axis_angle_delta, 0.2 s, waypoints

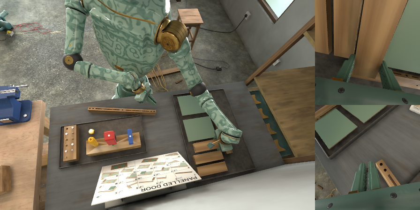R 201 266 90, -9 71 -70, 99 13 0, 6. L 233 693 73, -9 12 -99, -78 -63 -1, 50. Base. Camera 613 399 961, -42 -11 -90, -46 88 11

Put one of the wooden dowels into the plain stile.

right position: 0.7 0.5 -0.2; gripper: 0.0
left position: 0.0 0.0 0.1; rotation: -0.61 -0.79 -0.03 0.1; gripper: 4.0
base: 0.0 0.0 0.0
